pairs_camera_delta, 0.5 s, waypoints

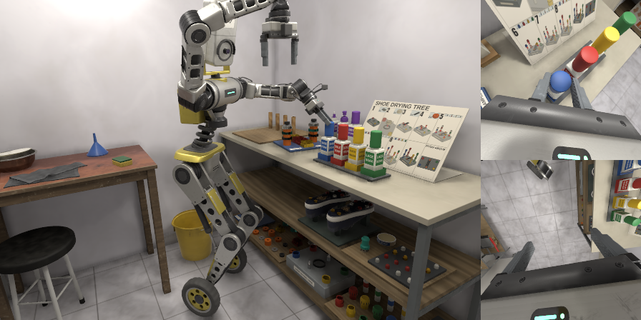R 133 -330 1022, 5 95 30, 85 -20 49, 110. L 403 -175 1390, 63 77 -8, -44 27 -85, 39. Base. Camera 1231, -4 -95 -30

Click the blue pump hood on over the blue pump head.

R: position x=+4 y=+1 z=+0 rotation rx=+0.0 ry=-0.1 rz=+0.2 | L: position x=+0 y=+1 z=+0 rotation rx=+1.5 ry=-0.8 rz=+2.1 grip=+21 | base forward=+0 left=+0 turn_left=+0.0
